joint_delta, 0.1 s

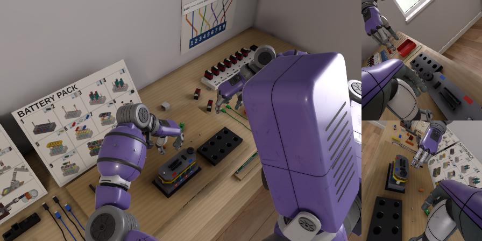R joints 113 75 -74 98 114 -72 -40, 485 -303 184, 0 0 -100, 47 88 0, 39, tips 15 10 124, 15 84 125, 6 43 74, -10 40 66. L joints 106 17 -66 76 101 -81 -47, 520 -48 146, 0 0 -100, 22 97 0, 34, tips 15 -22 124, 23 -71 125, 6 -72 126, -10 -41 66. Torso joints 411. Base. Camera 108 333 889, 47 -49 -73, -70 -71 3

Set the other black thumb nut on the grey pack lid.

R499500499500500500500501t500500500i500500500m500500499r500500500 L493547490527477546565501t500500500i500500500m500500500r500500500
